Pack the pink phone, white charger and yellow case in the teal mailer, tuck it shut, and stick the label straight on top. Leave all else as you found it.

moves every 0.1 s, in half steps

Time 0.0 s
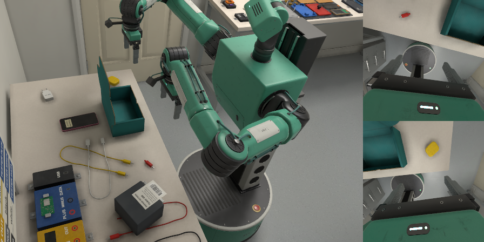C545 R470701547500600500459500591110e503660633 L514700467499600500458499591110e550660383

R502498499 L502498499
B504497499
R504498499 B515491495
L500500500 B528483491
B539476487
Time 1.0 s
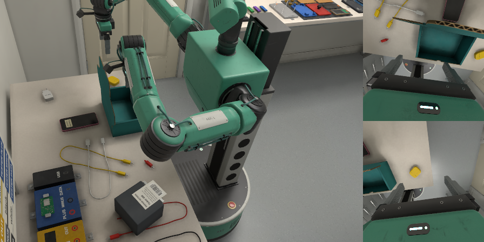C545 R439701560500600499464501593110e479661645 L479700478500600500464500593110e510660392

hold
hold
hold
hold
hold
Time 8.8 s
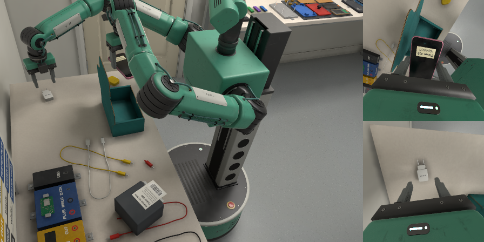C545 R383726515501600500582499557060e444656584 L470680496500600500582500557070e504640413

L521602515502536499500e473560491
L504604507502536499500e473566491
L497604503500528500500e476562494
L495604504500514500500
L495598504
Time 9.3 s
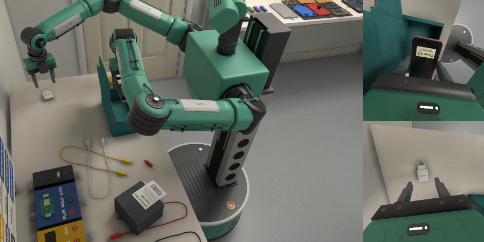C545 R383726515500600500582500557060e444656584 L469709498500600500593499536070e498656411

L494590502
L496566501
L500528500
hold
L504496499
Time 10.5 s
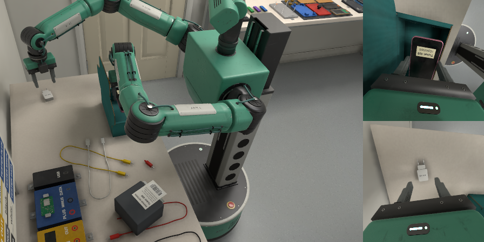C545 R383726515500600500582500557060e444655584 L468721499500600500593500536070e495664411

hold
R503526495500504500500 L493514496
R504554493500506500500 L483536492
R504566493 L488556493e494530500
R503560495 L497566497e494532500
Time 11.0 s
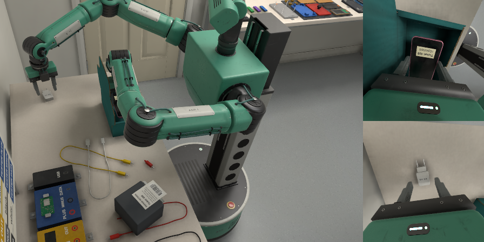C545 R383735513501600500583499555060e443660583 L466728498501600500593499536070e494668410

R504546499 L504566501e492534502
R504532499 L504558501
R504516499 L504544499
L503532497
L503516497
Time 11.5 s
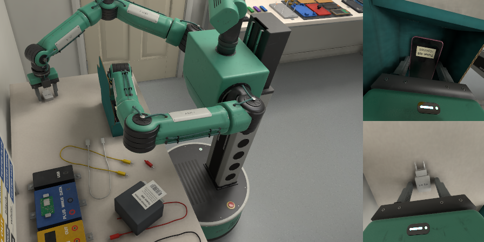C545 R383744513501600500583499555060e442663583 L466743498500600500593499536070e493676411

hold
L502500499
hold
R502498499500500500465 L502500499500502500510
L502500499500502500508
hold
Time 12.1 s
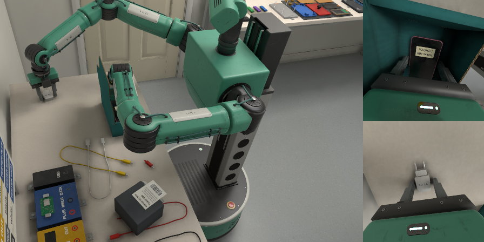C545 R383743513501600500583500555039e442663583 L466743498500600500593500536078e493676411

hold
R504494499 L502494499
R504474501 L502468499
R511450503 L502438499
R533432514 L504412499
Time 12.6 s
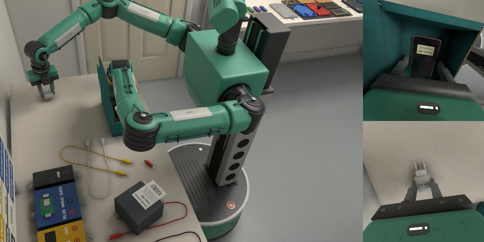C545 R383740514501600500583499555035e443661584 L465739498500600500593500535078e493673411

R555430528 L505402496502500501500e513450494
R571432539500504500500e530454562 L515410486512500505500e527462463
R580438542500508500500e534456565 L526430468523500508500e543488428
R584442541502516499500 L540452441530498510500
R586446543502522499500 L552468426530500510500
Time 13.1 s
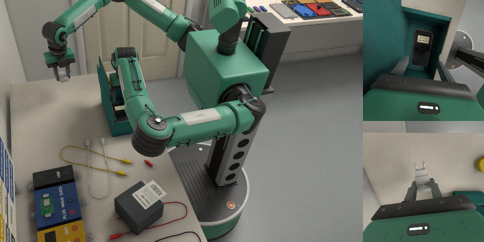C545 R402722524500600500587500550035e452649602 L471716491494599515593500536078e504666396

R589448544501522498500 L560478415519500507500
R591452545499522498500e545476564 L561482411
R593456543500516500500 L555484406
R597460536 L548484402e594508427
R601470526 L545484399e600508433
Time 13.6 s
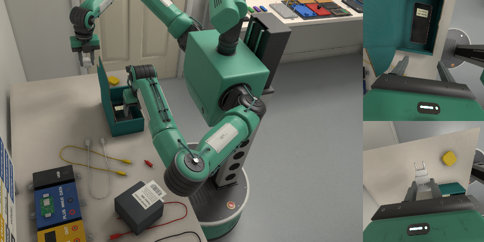C545 R427709536499600500593501536035e464643621 L486712467490597523593501536078e528670371

R604480515 L543482399499500498500e602512441
R602498493 L539482406e598512450
R595514468 L534486420
R582524442 L520492451
R569524425e472464427
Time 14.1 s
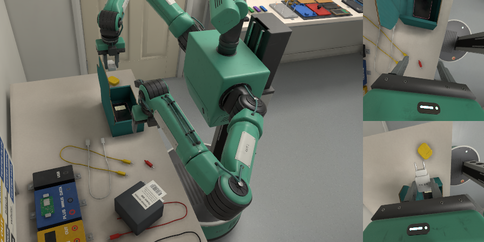C545 R450710533500600500593500536035e467640622 L495708445491597523593500536078e552673359

R557522414e468460407
R551518407e465466396
R548516402e467472389
R543516399e472476383 L504498499
R538516398e478482382
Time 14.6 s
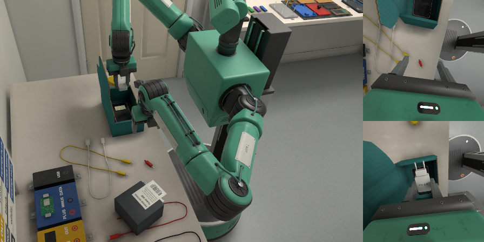C545 R466716506500600501593499536035e459631594 L495708444491597523593500536078e552673359

R536514399e482488383
R534514406e489494391
R530512419 L501498504
R520506451 L501498504
hold
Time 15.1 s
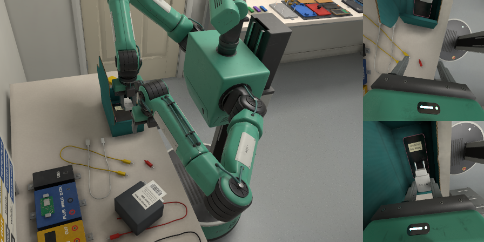C545 R474720484500600501593499536035e457628568 L495708444491597523593500536078e552673359

R501498502
hold
hold
hold
hold
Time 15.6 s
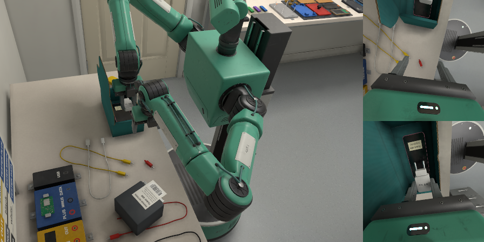C545 R474720483500600500593499536035e457628568 L495708444491597523593500536078e552673359

R499498504
hold
hold
hold
R494516500
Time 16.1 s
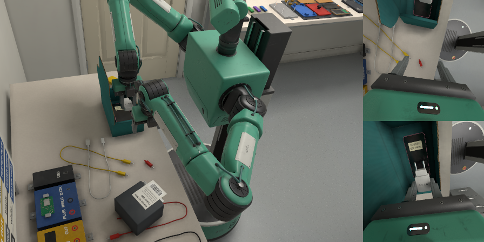C545 R474720484500600500593499536035e457629568 L495708444491597523593500536078e552673359

R487536497
R489554499
R496564501
R502562501e487524475
R504554501e491518475
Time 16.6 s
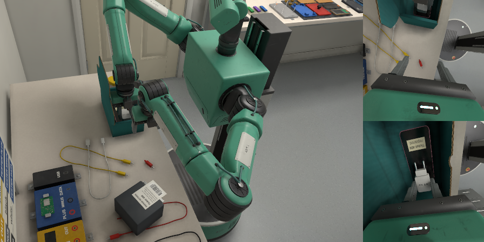C545 R472736483500600501593499536035e453635563 L495708444491597523593500536078e552673359

R502540501
R501530504
R501514502
R501504502
R501500502
hold
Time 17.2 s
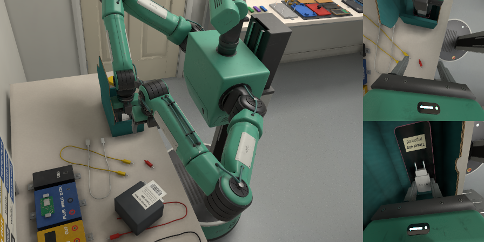C545 R472741483501600500593499536035e451638561 L495708444491597523593500536078e552673359

R501500502500500500514
hold
hold
hold
R501494502
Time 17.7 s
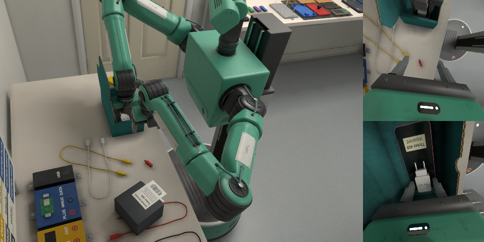C545 R472741483501600500593499536049e451638561 L495708444491597523593500536078e552673359

R501468502
R501440502
R503418503
R502410508
R499424527e519470547
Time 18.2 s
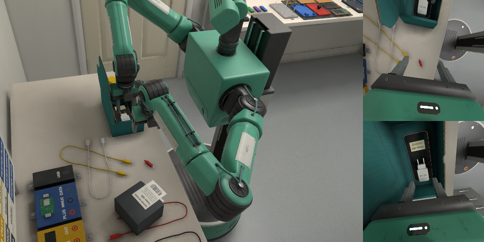C545 R472723484500600500593500536049e455632567 L495708444491597523593500536078e552673359

R495448551
R491474579500492500500
R488490599500484500500
R485500606500474500500e507522610
R484506606500466500500e512530611
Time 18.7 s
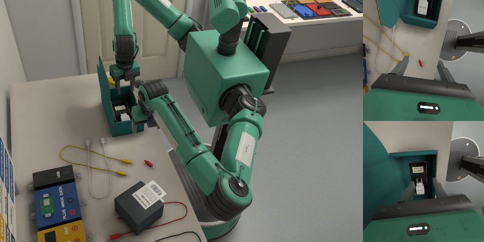C545 R469718505500600500589500546049e458632592 L495708444491597523593500536078e552673359

R481510603500464500500e514542612
R472512601502464499500e519552609
R462514597502464501500e524556603
R455516593502464501500e526558596
R450518590500464500500e531562591
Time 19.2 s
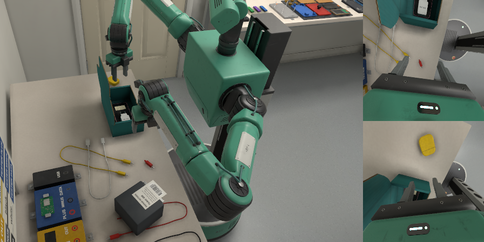C545 R458722534500600500565500576049e464646623 L495708445491597523593500536078e552673359

R450520590500466500500e534574586
R455520585502478499500e531580576
R460518573502490501500e530560558
R477510544
hold
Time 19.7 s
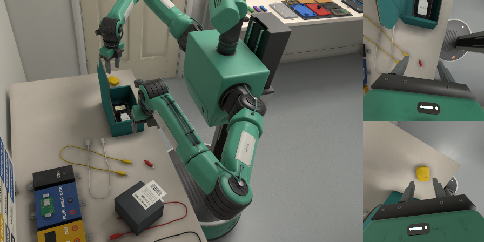C545 R448727552500600500554500584049e473662641 L495708445491597522593500536078e552673359

hold
hold
hold
hold
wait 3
R502524499500502500521
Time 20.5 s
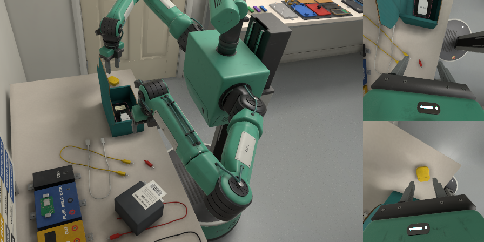C545 R448727551500600500554500584049e473662641 L495708445491597523593500536078e552673359

R502552499
R502562499500502500500e484534496
R502556499
R502544501
R502532501
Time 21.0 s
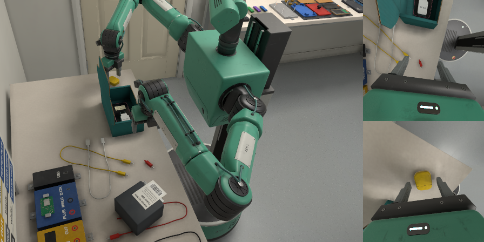C545 R448741551500600500555500584070e470668640 L495708445491597523593500536078e552673359

R502516499
R502504499
hold
hold
R502498499500500500464
hold
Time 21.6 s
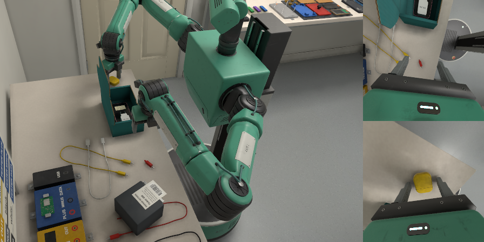C545 R448743551500600500555500584060e469669640 L495708445491597523593500536078e552673359

hold
hold
hold
hold
R502486501500502500500
R502468501500504500500
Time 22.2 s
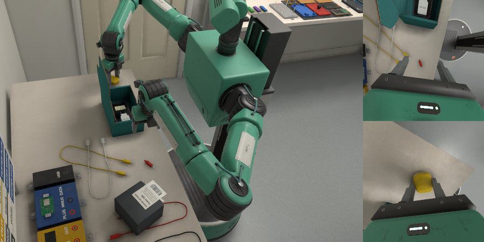C545 R448741551500600500556500583045e470669640 L495708445491597523593500536078e552673359

R502446499500510500500
R502430499500522500500
R500420500500530500500e511470501
R501418502500532500500
R502418499500532500500
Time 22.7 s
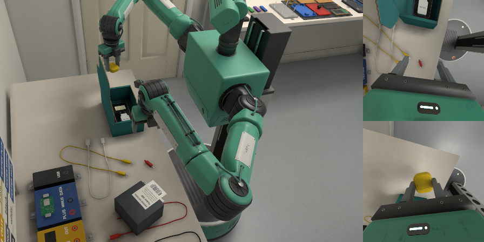C545 R448724551500600500571500570045e473663641 L495708445491597523593500536078e552673359

R502420499500532500500
R502440499502524499500
R502472499
R500494500500502500500
hold
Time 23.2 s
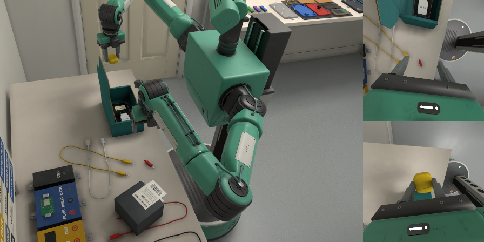C545 R448712551501600500582499557045e474660641 L495708445491597523593500536078e552673359

hold
hold
R504498499
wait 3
B497499500
B488496500
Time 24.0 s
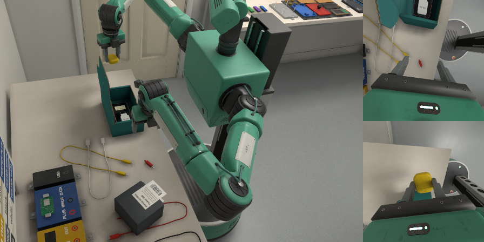C545 R449712551501600500582499557045e474660641 L495708445491597523593500536078e552673359

B475491499
B463487499
B453484499
B446482499
B443480499
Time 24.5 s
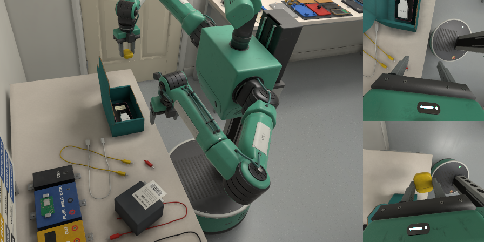C545 R466712566500600500582500557045e492660656 L512708459491597523593500536078e569673373

R500500500 B443480499
B445481499
B451483499
B459486499
B470490500
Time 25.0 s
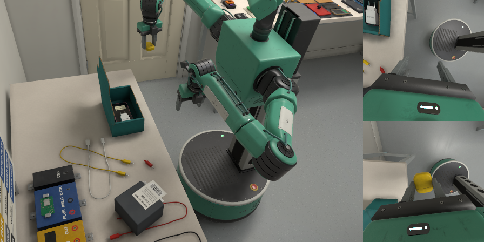C545 R487712584500600500583500556045e514660675 L533708478491597522594500535078e591673392

B482494500
hold
hold
hold
hold
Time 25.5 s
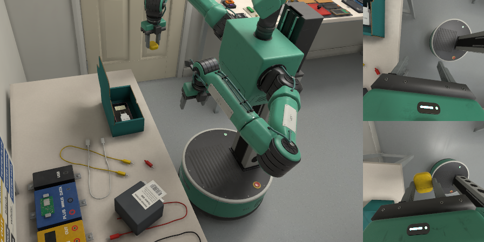C545 R492713588501600500583499556045e518660678 L537708481492597523594500535078e594673395

hold
hold
hold
hold
R490502465500502500500 L469492484500500500478
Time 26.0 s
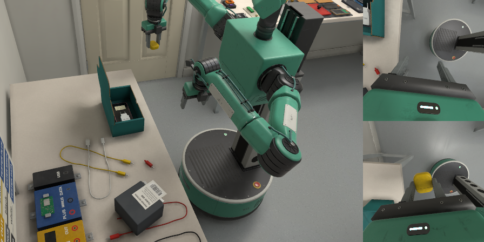C545 R492712588501600500583499556045e518660678 L538708482491597523594500535078e595673395

R479504431500506500500 L433484469
R471506410500508500500 L412482458
R469508403498508501500e444462410 L405482458e461496515
R469506403499506502500e446464403 L405480458e460492519
R469506403499508502500e450474400 L405478458e456492520
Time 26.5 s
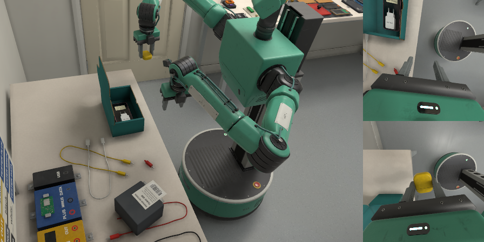C545 R485714565501600500586499551045e504650656 L515703471492597523594500535056e586672399

R469506403498508501500e454482399 L403478456e453494525
R469508401498508501500 L403478456e448492529
R469506401499508502500 L403478458499498502500e448494531
R469506403501508502500 L403478458e446492536
R469506403500508500500 L403478458e439488544
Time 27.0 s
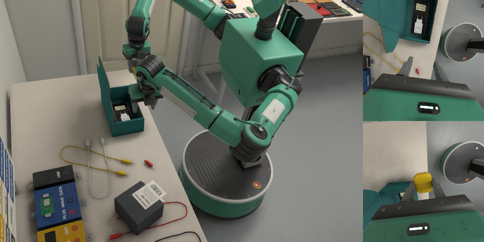C545 R476717538501600501590499544045e493646629 L488698459491597523593500536056e572670407

R467508403498508501500 L403478458e439488548
R467508403499508502500 L410480460e438488552
R468506405499508502500 L423482467e444486553
R471506410499508502500 L455488481
R475504424498506501500 L486492495
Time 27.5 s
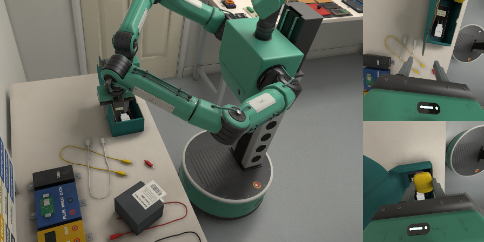C545 R467720512500600500593499538045e490649602 L467694449491597523593500536056e559667418

R486500456
R496498486
hold
hold
hold
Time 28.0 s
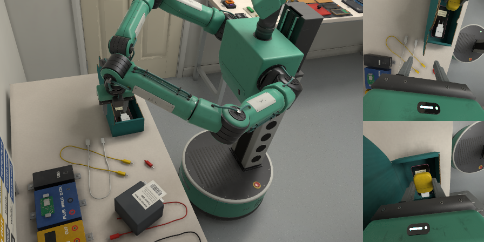C545 R465720506500600500593500536045e489651596 L467693449491597522593501536056e559667418

hold
R501498504
R499496504
hold
hold
hold
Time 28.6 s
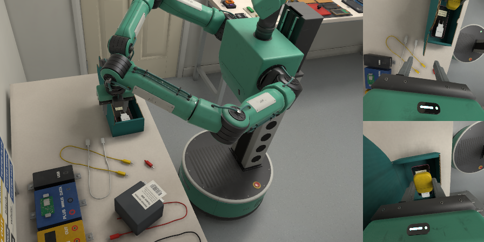C545 R465720506500600500593500537045e489651596 L467693449491597522593501536056e559667418

R497526497
R492554494
R493574496
R498578501
R502566501
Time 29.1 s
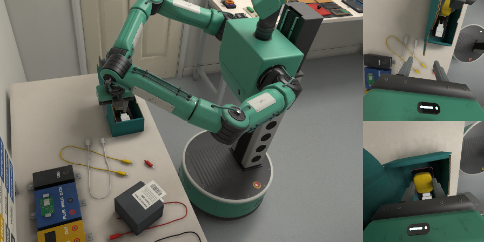C545 R464735505501600500593499537045e487659594 L466693449491597522593501536056e559667418

R503546503
R501522504
R501506502
hold
hold
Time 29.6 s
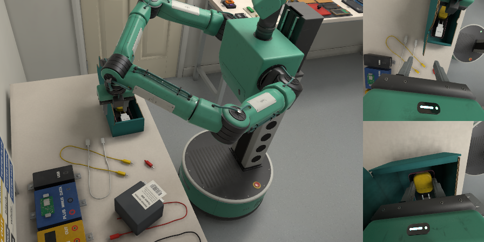C545 R464740505500600500593500537045e486662593 L467693449491597522593501536056e559667418

R501504502501500502512
Re502496493
hold
hold
R502492501
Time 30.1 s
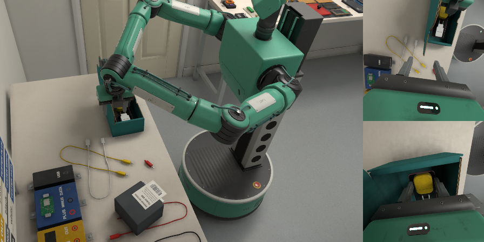C545 R464741505500600500593500537057e486661593 L467693449491597522593501536056e559667418

R502468501
R502438501 L502498501
R501414502
R502402501
R505394505
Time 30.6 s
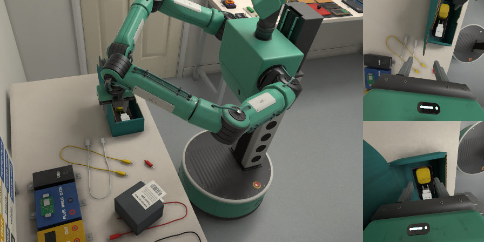C545 R464724505500600500593500537057e489653594 L467693449491597522593501536056e559667418

R510392508
R513394511e519454507
R516394512e521454507
R512394513e520458505
R504396514e520464499
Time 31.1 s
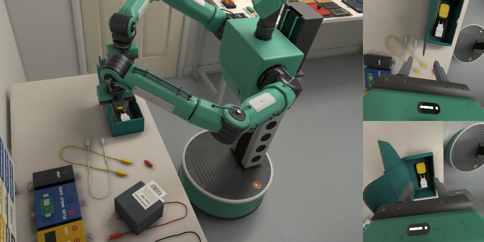C545 R467695507499600500593501537057e494640598 L467693449491597522593501536056e559666418

R485404506e518474483
R464414495e514484461
R439432482499500498500
R424454473
R430486473
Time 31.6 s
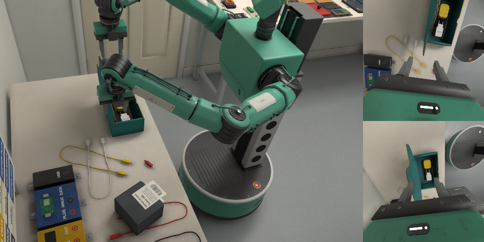C545 R457675505501600500593500537057e498637586 L467693449491597522593501536056e559667418

R447514479
R471550491
R489576499
R499578504
R503564503
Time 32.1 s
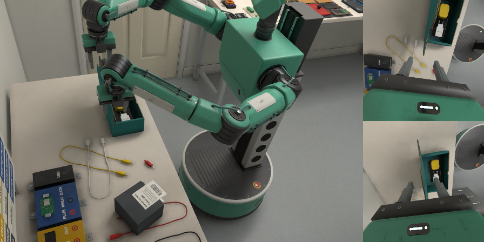C545 R447688501500600500593500537057e495645581 L467693449491597522593501536056e559667418

R504536501
R502512501
hold
hold
R508498506496502516460
